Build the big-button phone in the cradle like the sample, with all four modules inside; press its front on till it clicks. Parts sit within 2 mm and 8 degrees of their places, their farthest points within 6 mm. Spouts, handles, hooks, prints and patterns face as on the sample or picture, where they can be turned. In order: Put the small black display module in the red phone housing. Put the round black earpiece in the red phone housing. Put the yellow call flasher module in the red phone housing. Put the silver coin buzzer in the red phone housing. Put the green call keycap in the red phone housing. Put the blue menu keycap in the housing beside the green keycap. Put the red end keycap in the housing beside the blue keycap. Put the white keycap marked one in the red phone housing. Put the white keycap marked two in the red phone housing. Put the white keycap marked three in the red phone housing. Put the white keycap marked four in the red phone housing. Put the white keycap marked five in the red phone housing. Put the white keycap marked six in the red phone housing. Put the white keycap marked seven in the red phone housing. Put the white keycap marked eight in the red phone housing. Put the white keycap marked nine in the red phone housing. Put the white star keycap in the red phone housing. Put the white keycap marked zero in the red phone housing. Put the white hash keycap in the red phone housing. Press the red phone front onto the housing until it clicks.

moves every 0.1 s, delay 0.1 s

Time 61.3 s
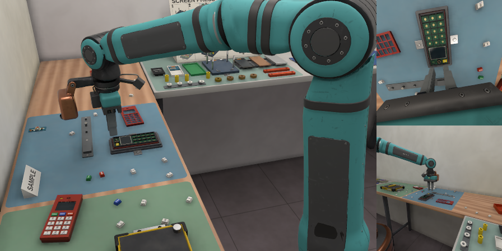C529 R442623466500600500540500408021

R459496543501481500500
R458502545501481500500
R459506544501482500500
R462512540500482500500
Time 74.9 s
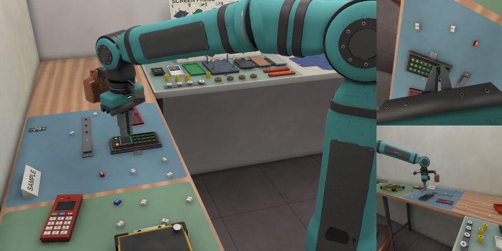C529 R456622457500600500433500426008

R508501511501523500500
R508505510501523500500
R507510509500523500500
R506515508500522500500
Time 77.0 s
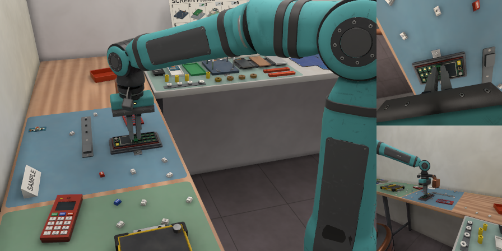C529 R461630464500600500404500474008

R500504499
R500502499
hold
hold
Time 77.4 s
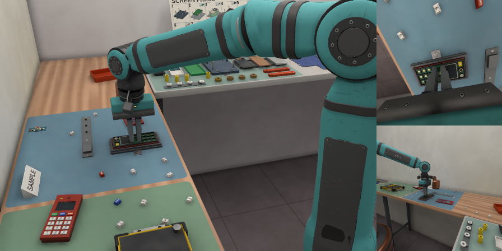C529 R460631464500600500404500474008

hold
R501499499500501500507
hold
hold
hold
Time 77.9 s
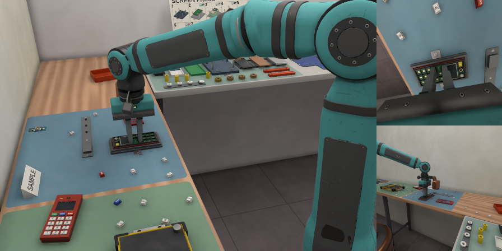C529 R461632464500600500403500474015

R501496499
R501492499501499500500
R500485495501497500509
R500477488500493500500
R499474475500488500500
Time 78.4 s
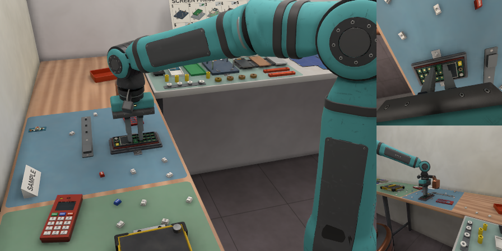C529 R460629463500600500404500472024

R499478459500484500500
R499485446500482500500
R499492437500481500500
R498496434500480500500
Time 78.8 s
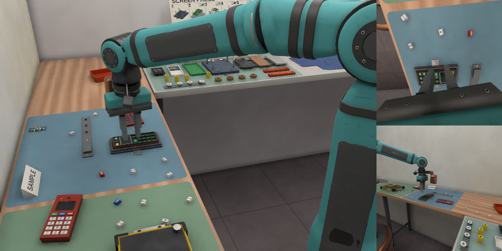C529 R460622449500600500411501455024

R498499432499480500500
R497501432499480500500
R498506431499481500500
R498512435499481501500
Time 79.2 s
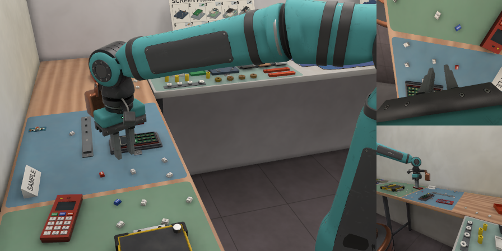C529 R459622425501600501425501434024

R498520442499481501500
R499522456499482500500
R500520472499485500500
R500513486499490500500
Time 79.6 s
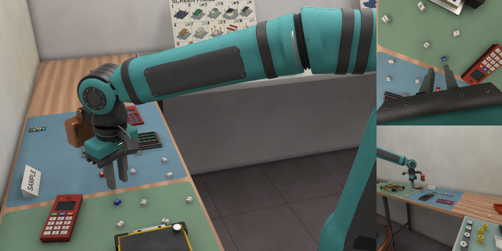C529 R458628406500600501441501419024

hold
hold
hold
hold
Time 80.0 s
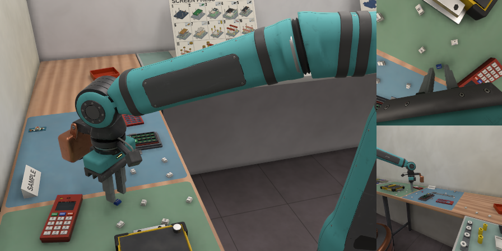C529 R458631404500600500447500415024

hold
hold
R501500500
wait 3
R501503501
R501508501
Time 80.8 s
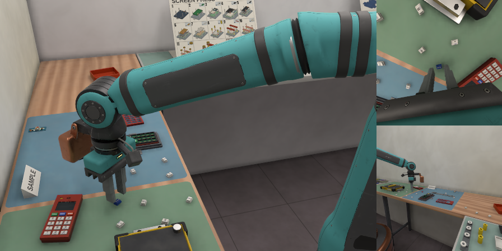C529 R458631404500600500447500415024

R501509500
R501508500
R501505500
hold
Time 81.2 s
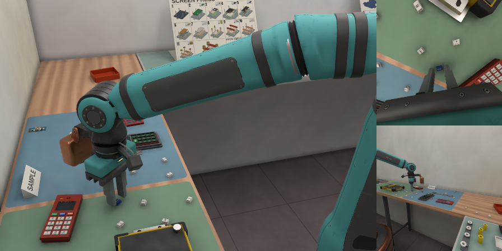C529 R458634404500600500447500415024

hold
hold
R501499499500500500485
hold
